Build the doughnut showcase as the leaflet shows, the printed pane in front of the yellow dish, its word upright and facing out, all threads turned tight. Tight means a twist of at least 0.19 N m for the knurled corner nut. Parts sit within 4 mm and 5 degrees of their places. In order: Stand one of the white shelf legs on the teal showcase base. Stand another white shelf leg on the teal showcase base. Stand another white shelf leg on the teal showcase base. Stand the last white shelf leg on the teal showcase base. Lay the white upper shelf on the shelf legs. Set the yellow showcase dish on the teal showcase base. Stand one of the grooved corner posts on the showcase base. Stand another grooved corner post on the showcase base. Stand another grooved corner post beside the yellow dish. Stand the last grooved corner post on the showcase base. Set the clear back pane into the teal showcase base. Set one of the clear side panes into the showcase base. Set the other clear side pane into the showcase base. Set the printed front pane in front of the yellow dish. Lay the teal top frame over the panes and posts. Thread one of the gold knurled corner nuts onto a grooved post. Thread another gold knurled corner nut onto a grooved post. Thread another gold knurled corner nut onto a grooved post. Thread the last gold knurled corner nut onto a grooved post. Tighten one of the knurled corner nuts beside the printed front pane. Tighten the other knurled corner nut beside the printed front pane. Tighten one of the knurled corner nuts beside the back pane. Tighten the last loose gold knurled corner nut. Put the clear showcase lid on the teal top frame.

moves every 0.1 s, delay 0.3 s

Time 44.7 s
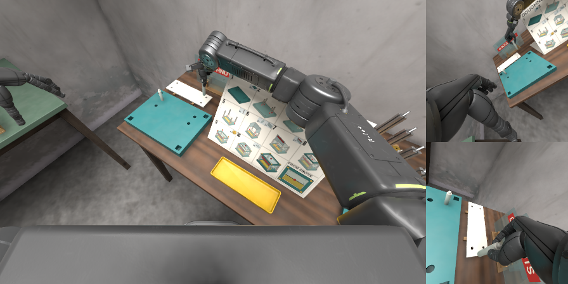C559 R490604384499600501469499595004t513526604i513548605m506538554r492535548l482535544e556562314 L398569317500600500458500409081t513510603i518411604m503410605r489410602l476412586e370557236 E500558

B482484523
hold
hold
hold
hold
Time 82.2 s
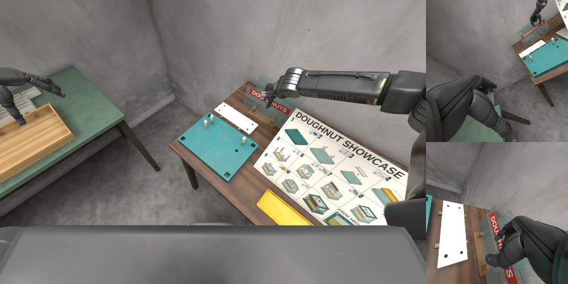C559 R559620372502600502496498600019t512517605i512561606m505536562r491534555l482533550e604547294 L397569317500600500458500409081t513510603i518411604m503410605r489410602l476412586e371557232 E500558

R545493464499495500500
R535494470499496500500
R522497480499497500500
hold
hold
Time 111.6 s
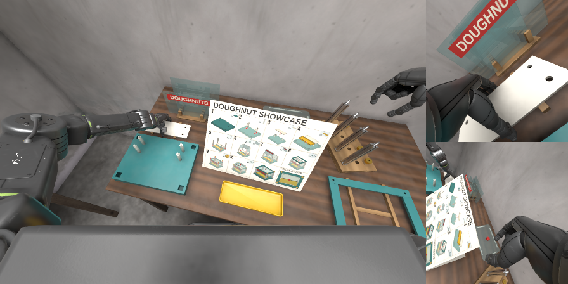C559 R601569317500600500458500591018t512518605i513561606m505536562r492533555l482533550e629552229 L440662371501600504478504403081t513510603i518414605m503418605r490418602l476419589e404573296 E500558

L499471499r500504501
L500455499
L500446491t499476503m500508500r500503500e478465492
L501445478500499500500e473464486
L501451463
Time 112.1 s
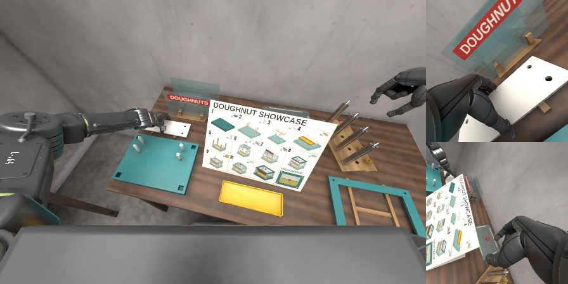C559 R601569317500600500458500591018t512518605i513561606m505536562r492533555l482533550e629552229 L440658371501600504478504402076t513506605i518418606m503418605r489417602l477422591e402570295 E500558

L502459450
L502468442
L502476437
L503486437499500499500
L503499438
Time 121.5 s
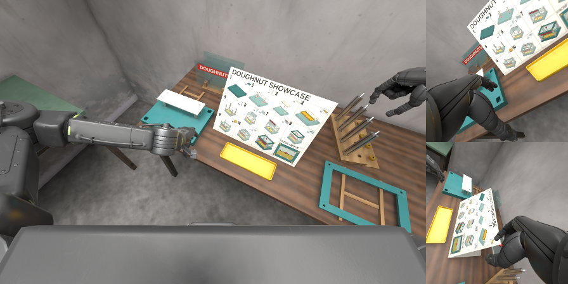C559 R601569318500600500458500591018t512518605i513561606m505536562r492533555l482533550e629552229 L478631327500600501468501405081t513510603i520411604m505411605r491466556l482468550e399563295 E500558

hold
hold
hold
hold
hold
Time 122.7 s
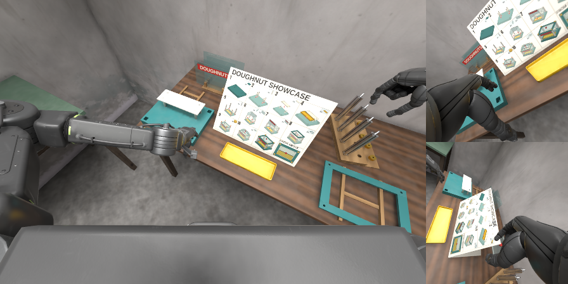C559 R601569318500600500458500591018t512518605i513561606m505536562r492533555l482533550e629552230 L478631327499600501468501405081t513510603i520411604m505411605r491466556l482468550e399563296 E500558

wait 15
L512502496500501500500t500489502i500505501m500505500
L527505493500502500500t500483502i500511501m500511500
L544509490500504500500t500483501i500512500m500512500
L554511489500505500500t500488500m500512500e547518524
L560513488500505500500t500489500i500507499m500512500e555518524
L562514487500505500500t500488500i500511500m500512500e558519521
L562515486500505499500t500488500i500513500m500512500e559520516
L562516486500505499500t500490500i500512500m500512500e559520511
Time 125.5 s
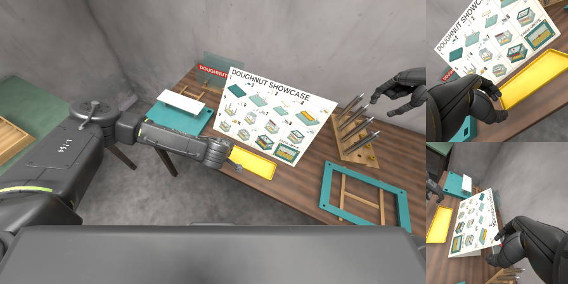C559 R601569317500600500458500591018t512518605i513561606m505536562r492533555l482533550e629552230 L515640320499600500459500409024t513478605i520441605m505442605r491467556l482468550e433575308 E500558

L516530496501502499500t500498500i500501500m500501500r500499500l501500500
L505520498t500492498i500504499m500503499r500499499l500500499
Lt499504501i500499500m500498501r500500501l500500501
Li500499501
hold
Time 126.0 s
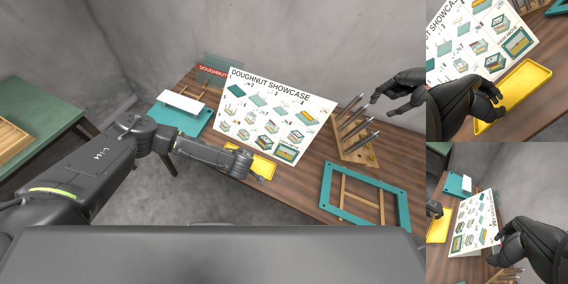C559 R601569317500600500458500591018t512518605i513561606m505536562r492533555l482533550e628552230 L533652317499600500453500412011t514471603i520447605m505448604r491466555l482467549e450583305 E500558

L499500499t500503501
hold
L499504499
L499511499
L499517499
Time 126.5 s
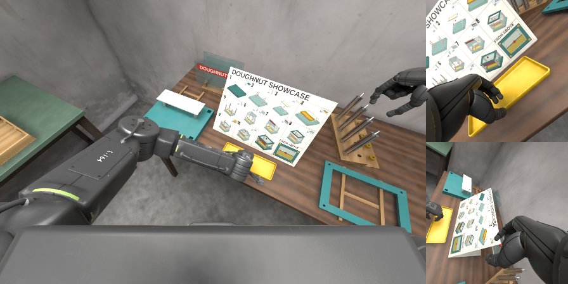C559 R601569318500600500458500591018t512518605i513561606m505536562r492533555l482533550e628552230 L533655317500600500453500412016t513475604i520446606m505446605r492466556l482467550e451585304 E500558

L499518499
L499515499
hold
hold
hold
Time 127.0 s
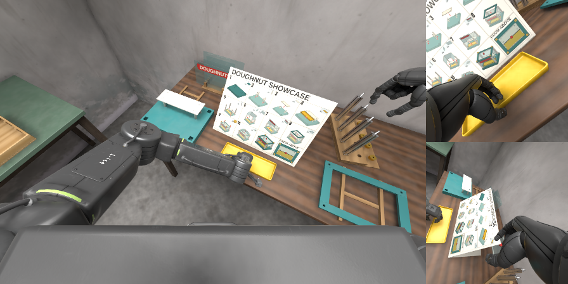C559 R601569317500600500458500591018t512518605i513561606m505536562r492533555l482533550e628552230 L533661316500600500453500412017t513475605i520446606m505446605r492466556l482467550e452588303 E500558

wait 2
Lt500497500i500504500m500503500
Lt500494500i500506500m500505500
Li500507500
Lt500495500i500507499m500505500
Lt500495500i500507499m500505500
Lt500495500i500506499m500505500
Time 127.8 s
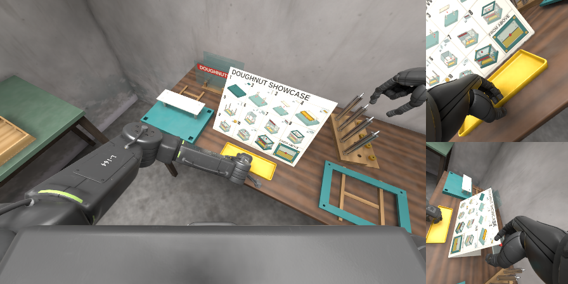C559 R601569318500600500458500591018t512518605i513561606m505536562r492533555l482533550e628552230 L533662317500600501453500412012t513473605i520448606m505449605r492466556l482467550e452589302 E500558

L499498499t500495500i500503500m500505500
L499491499t501492497i499504498m500503498r500500499l500500499
L499482499t502483492i498508496m499506495r500500497l500500498e499489506
L500473499t503476487i497511494m499510493l501500498e498484509
L497468500t503478489l501500498
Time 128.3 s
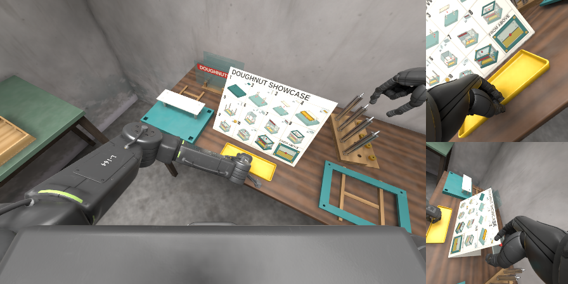C559 R601569318500600500458500591018t512518605i513561606m505536562r492533555l482533550e628552230 L533662316500600500453500412000t513468605i520455606m506455606r492466556l482467550e452589302 E500558

L486466506i496512495r500500498l501500498
L472465514t502480491m497512494r500500498
L457468523r500500498l500500498e457472511
L448471529500499500500e450471508
L443476531t503480491i499514494r500500498l500500498e447472503
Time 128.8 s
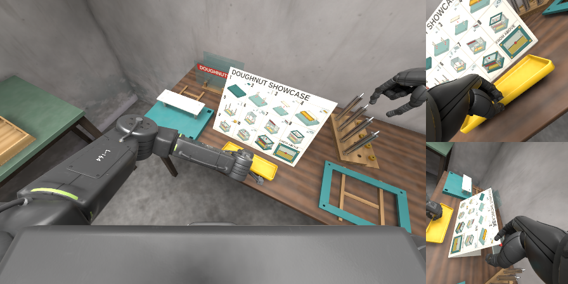C559 R601569317500600500458500591018t512518605i513561606m505536562r492533555l482533550e628552230 L532652317500600500453500412000t513465604i520455605m508454605r492466553l483467547e449584305 E500558

L441479533e446471499
L440481533
L439483533i494510495r500499498l500499499
L439484533t504478490m500512493l500499499
L439486533500499500500e455476485
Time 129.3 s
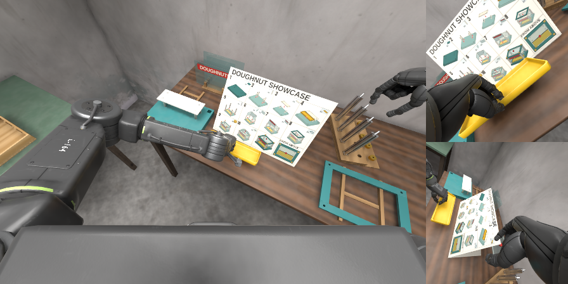C559 R601569317500600500458500591018t512518605i513561606m505536562r492533555l482533550e629552229 L515642327500600501453501412000t513465604i522456605m504455605r492467550l482467545e429572308 E500558

L439487533e459474484
L439488533t505479490i497513494r500499499l500499499
L439488534
L439490534500499501500
L438491534
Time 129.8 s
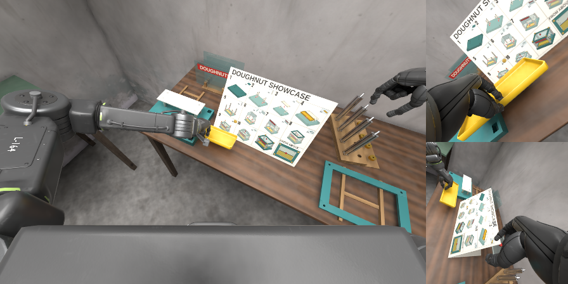C559 R601569317500600500458500591018t512518605i513561606m505536562r492533555l482533550e629552229 L488635342500600500454500411000t511466604i520455605m501456605r492466548l482466544e410562303 E500558

L438493534e480482486
L438496534501499500500i493512494m503512493r499499500e487484491
L440501533
L449514527
L461528520t503478490i493513494m499510494
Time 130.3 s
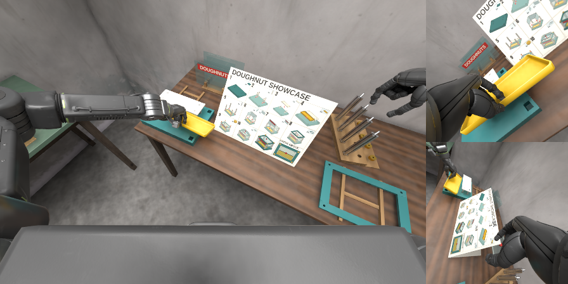C559 R601569317500600500458500591018t512518605i513561606m505536562r492533555l482533550e629552229 L464632356499600500454500411000t512467604i523458605m501456605r492465547l482465543e398554296 E500558

L477535512
L489534505
L496524501t504478490i493513493m500512493
hold
hold
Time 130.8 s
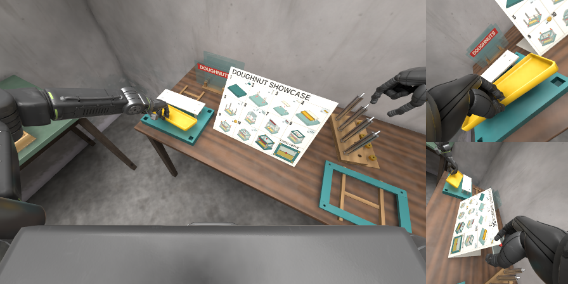C559 R601569317500600500458500591018t512518605i513561606m505536562r492533555l482533550e629552229 L445638367500600500455500411000t513466604i523458605m504455605r491464547l482465543e397554295 E500558

L500500498
Li497513494
hold
L500503500
L501508502500499500500i496514493
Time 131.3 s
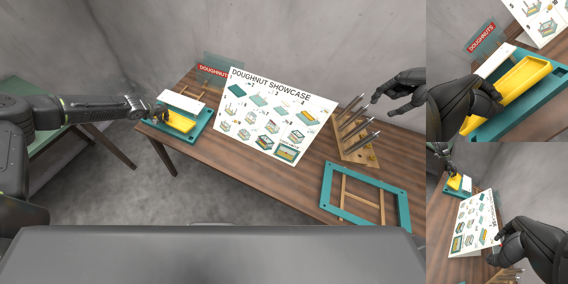C559 R601569317500600500458500591018t512518605i513561606m505536562r492533555l482533550e629552229 L444644367499600501455501411000t512466604i519456605m503455605r491464547l482465543e398557296 E500558

L502513504501498500500
L504515506
L503515506i500513494
L503513504
L501511501
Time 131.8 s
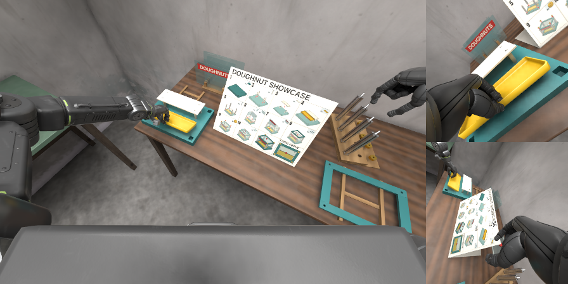C559 R601569317500600500458500591018t512518605i513561606m505536562r492533555l482533550e629552229 L444646368499600501455500411000t512466604i518456605m503455605r491464547l482465543e400559297 E500558

L500509500500499500500t502478490
L499507499
hold
hold
Lt500478490
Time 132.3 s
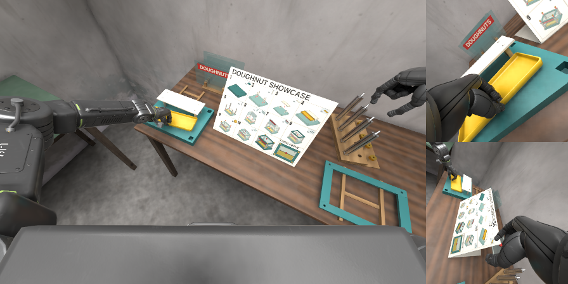C559 R601569317500600500458500591018t512518605i513561606m505536562r492533555l482533550e629552229 L445652370499600501457501410000t514466604i517456605m503457604r491464547l482465543e403563298 E500558

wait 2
L500493499e501493502
L500487499
L500482499
L499481498
L500481498
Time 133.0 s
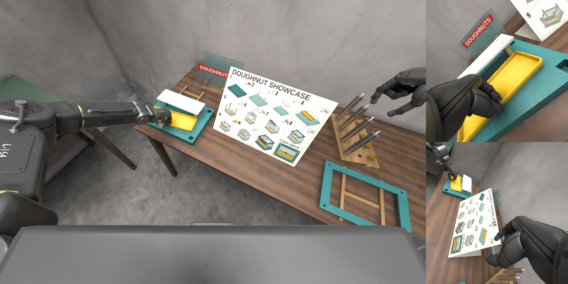C559 R601569317500600500458500591018t512518605i513561606m505536562r492533555l482533550e629552229 L445653370500600501457501410000t513467604i517456605m503457604r491464547l482465543e403564298 E500558

L499484498t499478490m501509495
L500488499
hold
hold
hold
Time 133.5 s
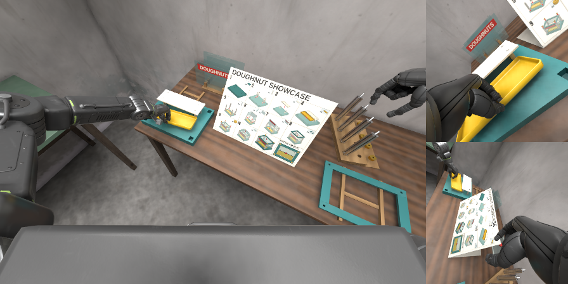C559 R601569317500600500458500591018t512518605i513561606m505536562r492533555l482533550e629552229 L445646370499600501457501410000t513466604i517456605m503457604r491464547l482465543e401559298 E500558

hold
L500502499500503500500
L499505499500506500500
L499508500500508500500t498479490m502510494e506505504
L499509501501509500500e504508501
L499509500501509500500
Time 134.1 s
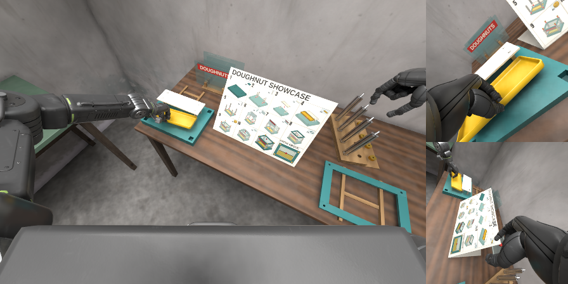C559 R601569317500600500458500591018t512518605i513561606m505536562r492533555l482533550e629552229 L445645370499600501457501410000t512466604i517456605m502457605r491464547l482465543e401558298 E500558

L499509500501508500500
L500509500500506500500
L501510500
L501510499
L501510499
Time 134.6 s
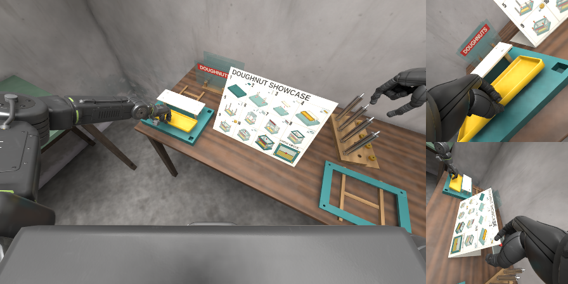C559 R601569317500600500458500591018t512518605i513561606m505536562r492533555l482533550e629552229 L445649370499600501446501416000t511466604i517456605m502457605r491464547l482465543e402561298 E500558

L500507499
hold
hold
hold
Lt497479490i499513494
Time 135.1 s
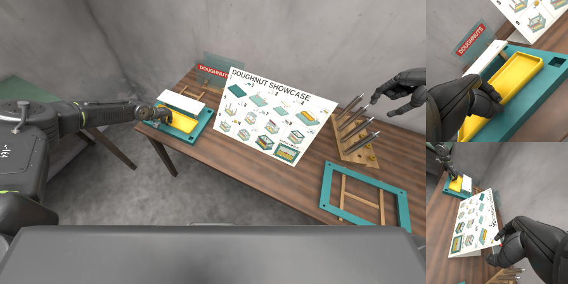C559 R601569317500600500458500591018t512518605i513561606m505536562r492533555l482533550e629552229 L445653371499600501444501417000t511466604i517456605m502457604r491464547l482465543e404565298 E500558

hold
Rt500499500i500501500m500500501
Rt500493501i501508501m500501510
Rt500483501i503518501m499511529
Rt500476499i506524499m499535540
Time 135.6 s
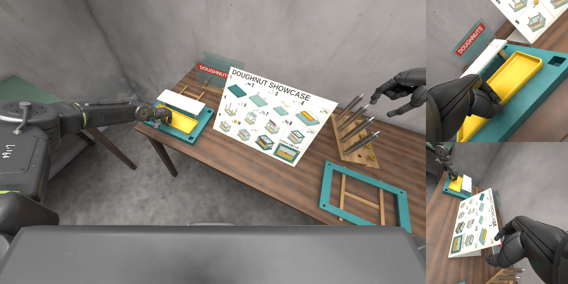C559 R601569317500600500458500591018t512518605i513561606m505536562r492533555l482533550e629552229 L445653371499600501444501417000t510466604i514456605m502457604r491464547l482465543e404566298 E500558

Rt501478497i505519497m500546532
Ri504510497m501542514
Rm501524502
Rm501511500
hold
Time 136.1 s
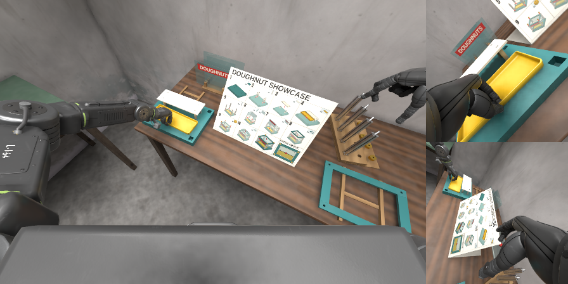C559 R601569317500600500458500591073t513493604i518585605m504573605r492533555l482533550e629552229 L445653371499600501444501417000t510466604i514456605m502457604r491464547l482465543e404566298 E500558

Ri501504499
Lt497479490
hold
R500500499t499506502i500498501m500498500 Lt497482492m502509495
R508504504500503500500t499513502i500492501m500493500 Lt499492497i502506497m501504498
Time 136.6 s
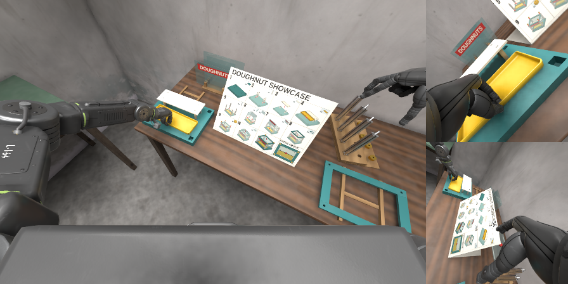C559 R601569317500600500458500591081t513489603i520587605m505590606r492533555l482533550e629552229 L445653371499600501444501417000t510466604i514456605m502457604r491464547l482465543e404566298 E500558

R519510510500506500500t500517502i500488501m500488500 Lt501500500i500499500m499500500
R533517518500511500500t500513500i500489500m500489500 Lt500501500m499499500
R542523524500514499500t500509500i500490500m500489500 Lt500501500i499498500m499498500
R548526528500516499500t500504500i500490500m500488500 L500492499t500501500i499498500m500498500e499493501
R550528530501517499500t500504500i500495500m500492500 L500484499t501504499i500495500m500495500r500500501l500500501e497486501
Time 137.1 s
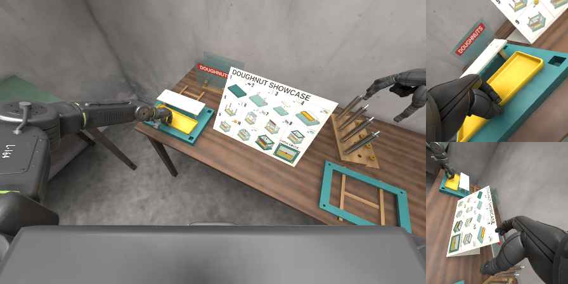C559 R605571319500600500461500592064t513503605i520578606m505581606r492533555l482533550e629552230 L445653371499600501444501417000t510468604i514455605m502456605r491464547l482465543e404566298 E500558

R551529530501517499500t500509499i500501499m500500499r500500499 L498474496t502506500i502493501m501493501l501502502e492477499
R550530530501517499500t500500499i500499500m500499500r500501500 L495465493500499500500i504494501m502493501r500502505l501502504
R550532529501517499500t500499500i500499500m500499500 L489458485i505496500m502495500r500501503l500501503e475473485
R549533529501518499500t500502500i500496500m500495500 L482452478500498500500t501501500i503498500m502498500l500500502e466475475
R548534528501518499500t500501500i500499500m500499500 L476449472500497499500i502499500m502499500r501501503l500500501e460475465
